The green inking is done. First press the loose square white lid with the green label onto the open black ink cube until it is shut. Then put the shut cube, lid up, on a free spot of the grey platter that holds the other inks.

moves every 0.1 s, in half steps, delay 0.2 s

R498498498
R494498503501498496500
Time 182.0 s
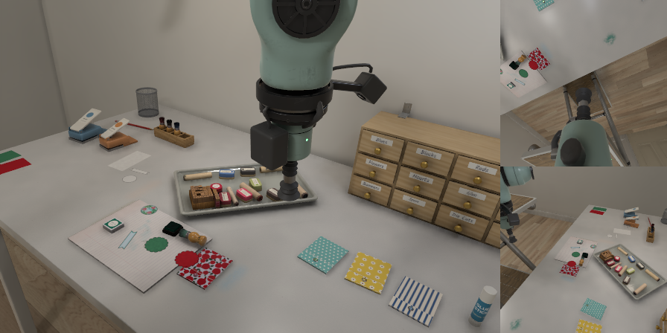C529 R514553333506600507564502423040e444440336

R489500508504494487500
R482500514504490481500
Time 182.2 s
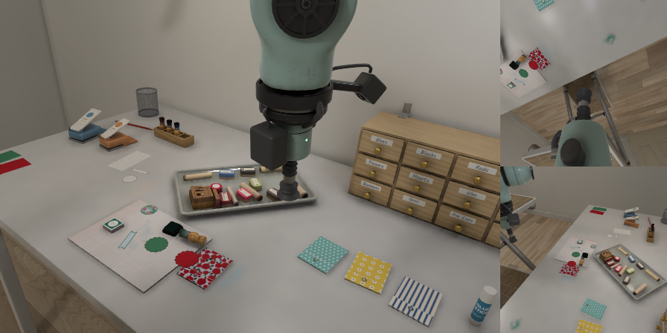C529 R514553333506600507564502423040e444440336

R477500519506486476500
R472502524507484472500
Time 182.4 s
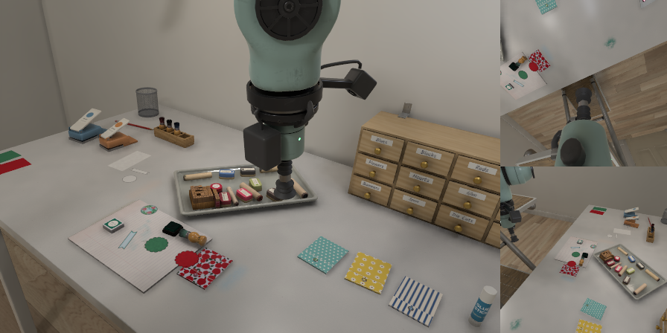C529 R513554335512599509566499425040e443439335

R467502529504484469500
R458502533504482469500
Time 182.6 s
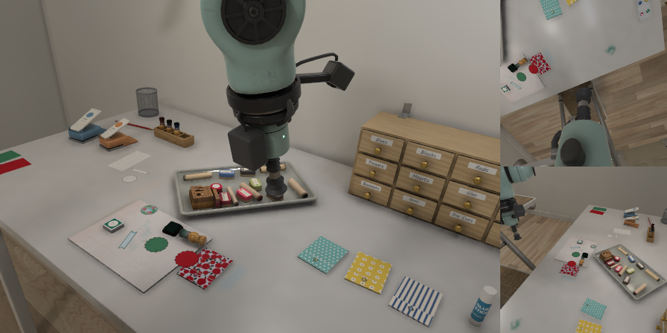C529 R510554337521597512570494429040e439437333

R450504538504480471500
R444508548503480473500
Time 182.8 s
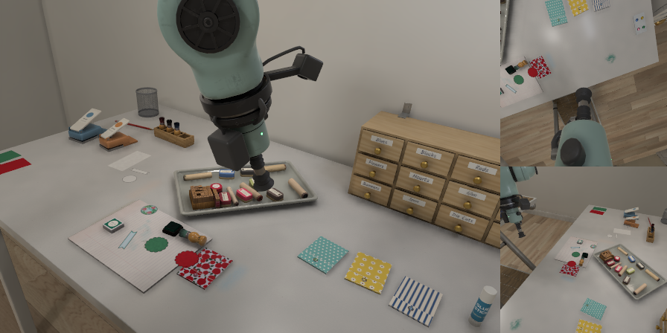C529 R507554341532594515573486433040e435435331

R434514560504478477500
R430520567505476483500
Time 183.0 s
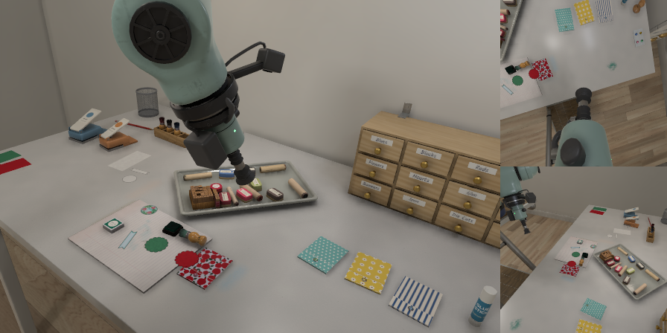C529 R501555345540589519576479439040e432433329

R430524569504476489500
R430528569503474495500e498512531
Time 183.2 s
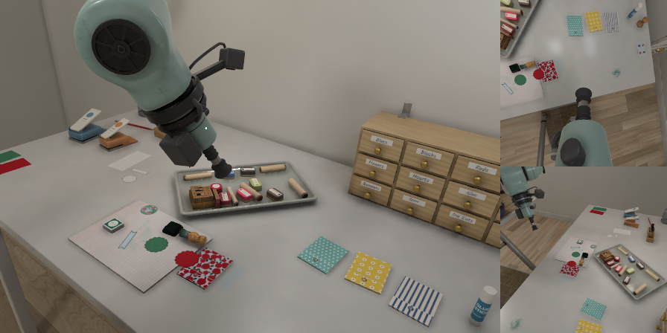C529 R493557353546586524579473446040e430432328

R430532567504474499500
R430536567502472502500
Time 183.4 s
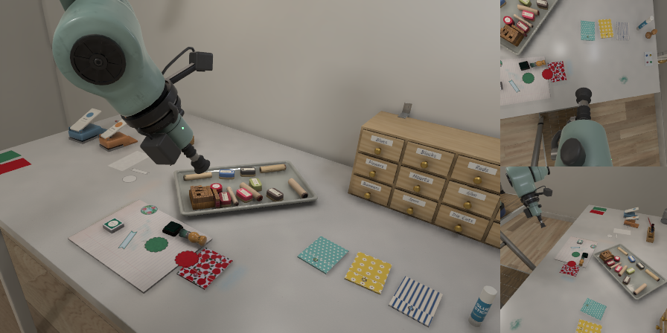C529 R486560361546584530583471453040e430433330

R431538565501470504500
R431542563499468504500
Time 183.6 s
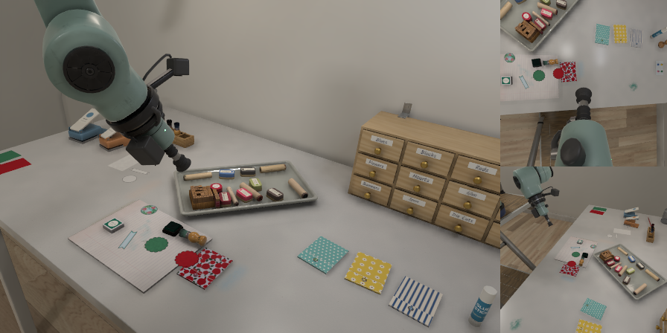C529 R478565368543583535588471462040e430435334

R430546561497468507500
R432550560496470509500e505534554
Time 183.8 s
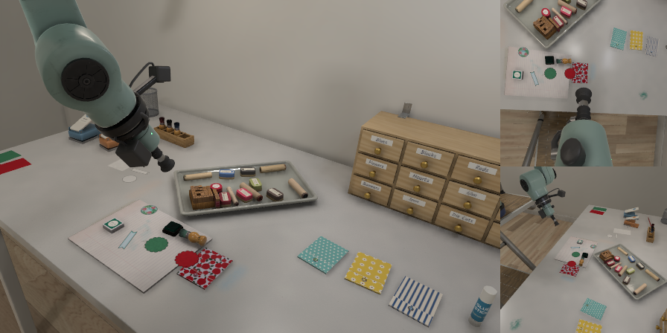C529 R470569376537584539592472472040e431438339

R434554556492472512500e501538557
R437558553487474515500e497544560
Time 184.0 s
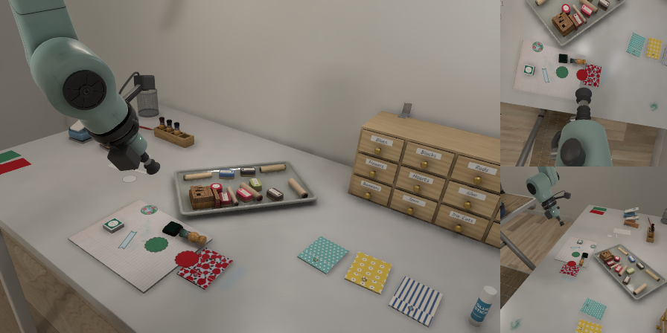C529 R463575383530586542595475484040e432441345

R441562550483476516500
R443568550478480514500
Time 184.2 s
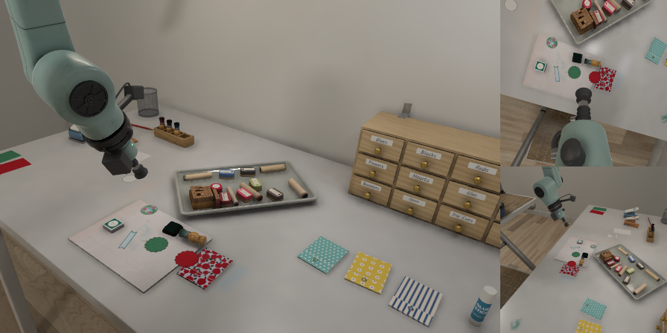C529 R456581389521589541598479495040e432445352

R444570548476482515500
R448570545472484514500
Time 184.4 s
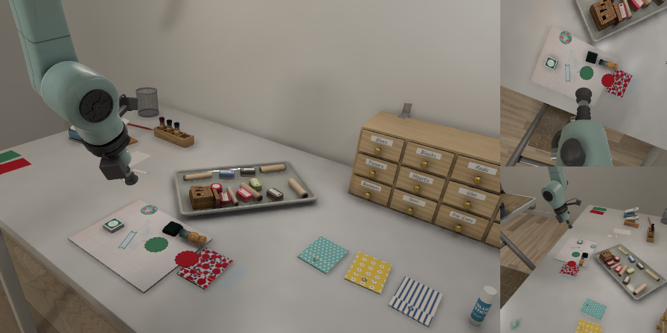C529 R449589395513593536599485505040e431451359

R451570542470486512500
R454566538473488507500
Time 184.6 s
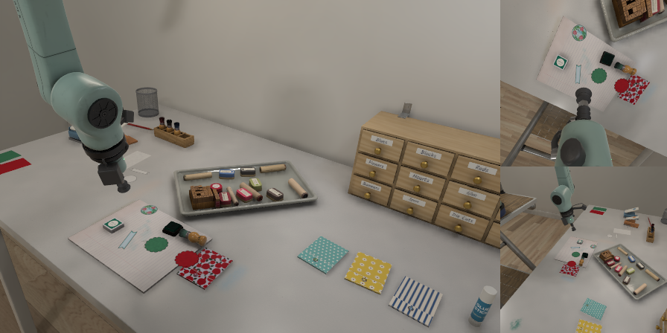C529 R443597400505596527599491513040e427458367

R461560532476490503500
R469552527480492500500
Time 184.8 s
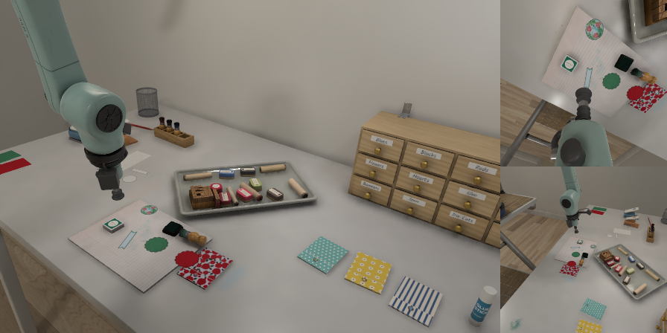C529 R438605405500599516598497519040e420466375

R478542521483494497500
R486526511489496498500
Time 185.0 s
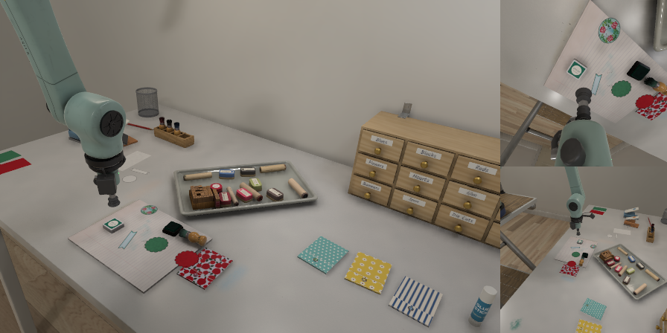C529 R434612409499600506597500523040e413474381

R494508503
hold
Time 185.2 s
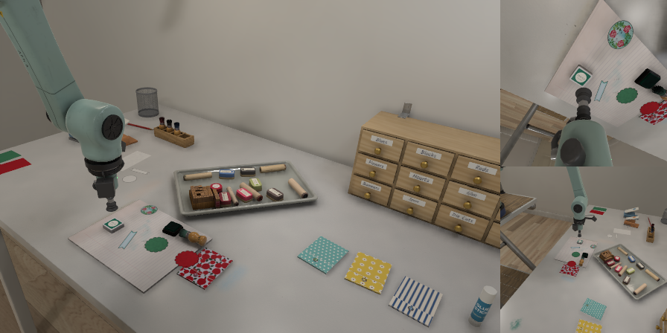C529 R432617411500600500597500525040e406480384

hold
hold
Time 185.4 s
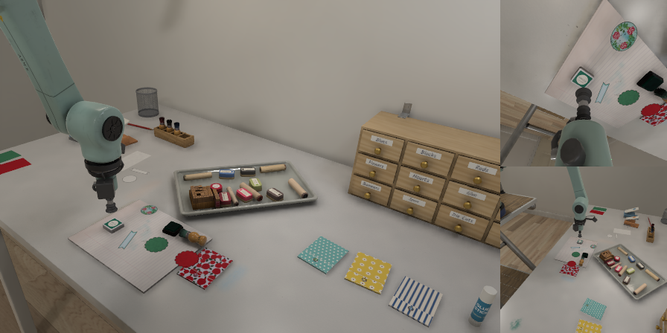C529 R431617411500600500597500525040e405482385

hold
hold
R499496496
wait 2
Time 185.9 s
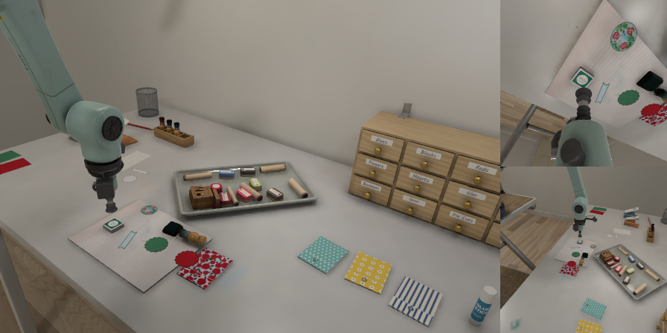C529 R431617411500600500597500525040e405482385

hold
R498510500
R496522503500500500460
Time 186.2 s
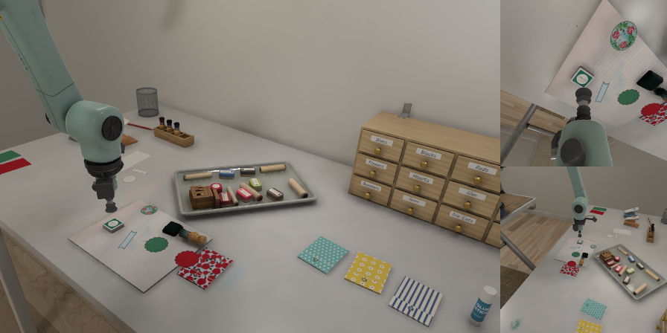C529 R431617411500600500597500525040e405482385

R496528501
R498528500
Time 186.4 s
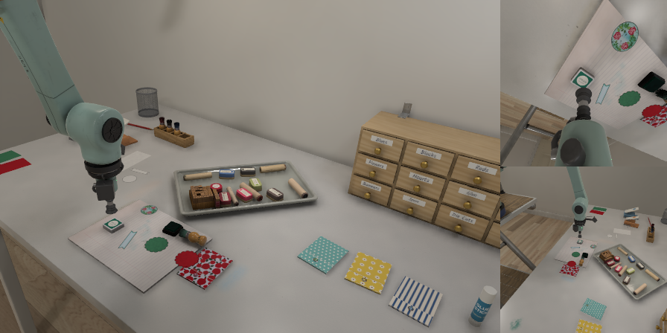C529 R431619411500600500597500525040e405483385

R498526498
R500520498
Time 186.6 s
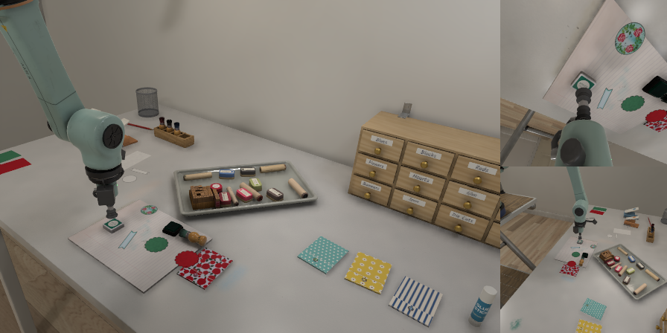C529 R431622411500600500597500525000e405486387

R500516498
R500510498
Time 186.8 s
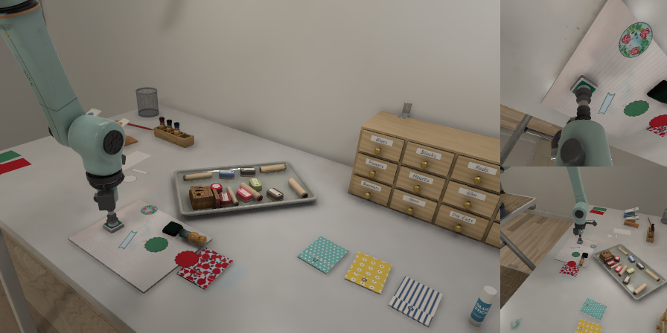C529 R431625412500600500597500525000e406488388

hold
R500502498
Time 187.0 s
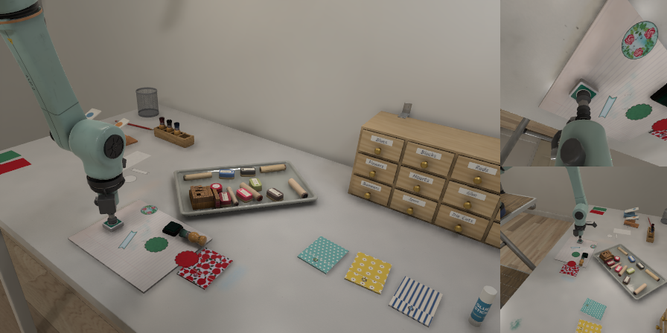C529 R431627412500600500597500525000e406490389

hold
hold
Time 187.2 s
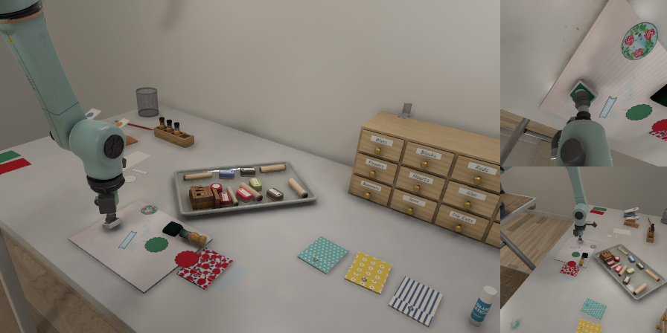C529 R431627412500600500597500525000e406490389

R500500498500500498540
R500494498
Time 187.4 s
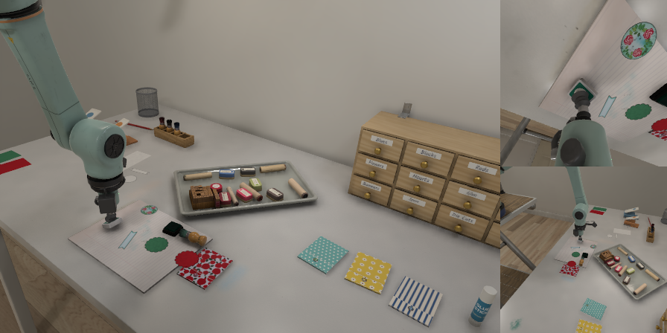C529 R431626412499600500597500525000e406490389

R500486498e503488495
R502482498e503484493
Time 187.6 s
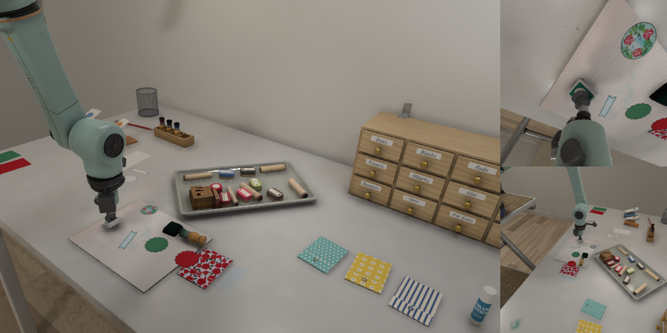C529 R431626412500600500597500525000e406490389

R501476496
R500472498
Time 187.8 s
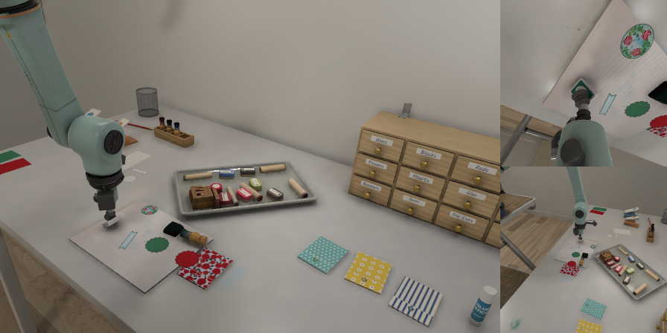C529 R431624412500600500597500525040e406488388

R502472498
R500476498
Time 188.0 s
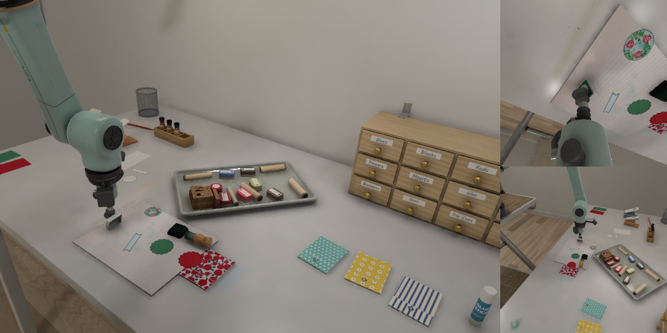C529 R431622412500600500597500525040e406486387

R500484498
hold
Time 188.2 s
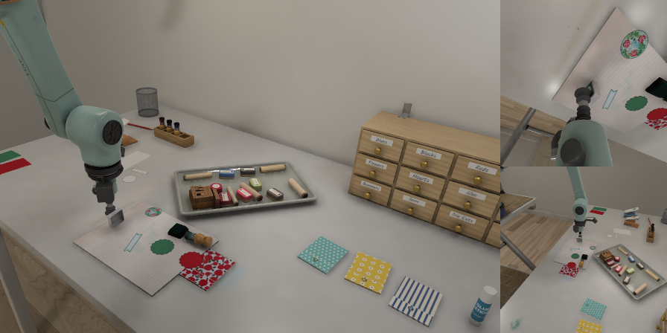C529 R431619412500600500597500525040e406484386

hold
hold
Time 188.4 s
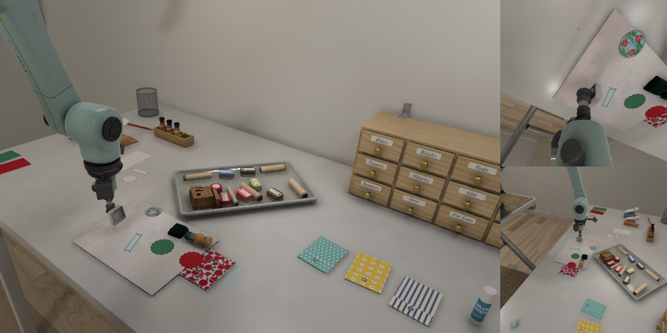C529 R431618412500600500597500525040e405483385

hold
hold
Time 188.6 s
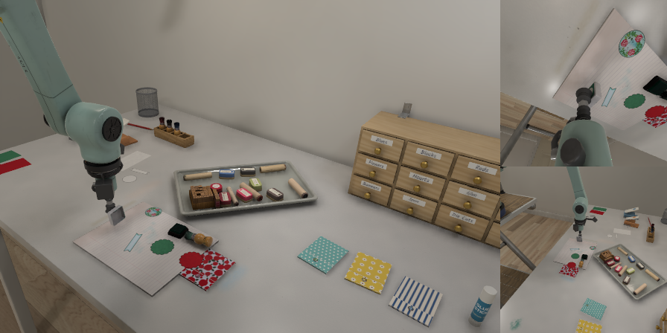C529 R431618412500600500597500525040e405483385

hold
R500502498506500511500
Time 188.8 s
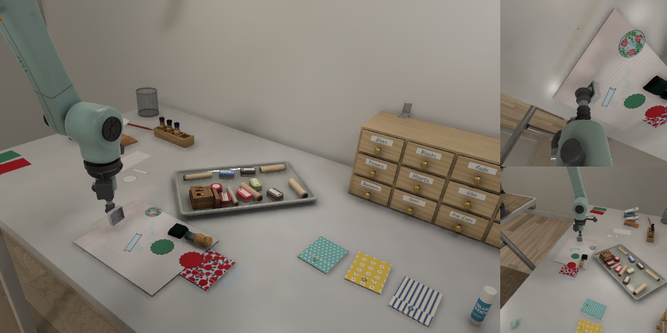C529 R431618412500600500597500525040e405483385

R498504498513500524500
R500504498518500529500
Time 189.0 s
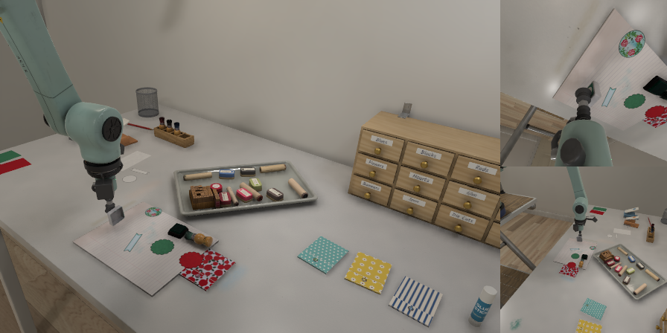C529 R430618412499600500597501525040e405483385

R500504498518500529500
R500504498518500531500
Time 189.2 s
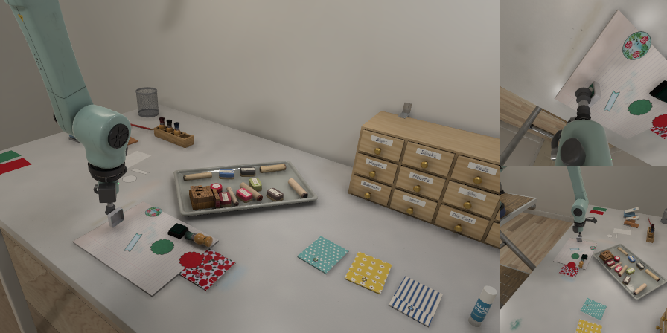C529 R431619412489599506596509525040e417481385

R500504498519500533500
R500504498519500533500
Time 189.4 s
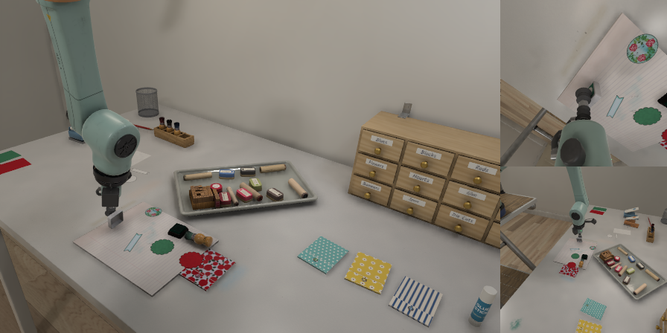C529 R430620412478597513595518526040e432481383

R500502500516500529500
R506506497509502515500
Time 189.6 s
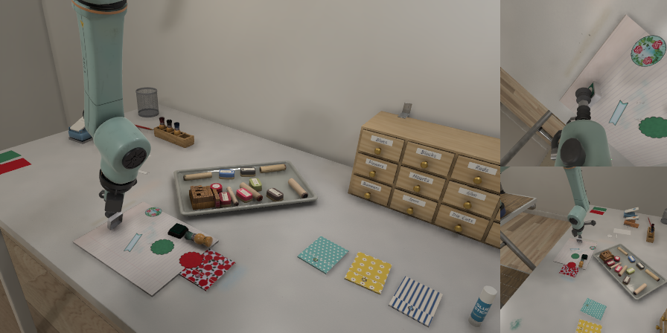C529 R430621412467592519592528528040e449484378

R511512494500500498500
R511516492491500487500
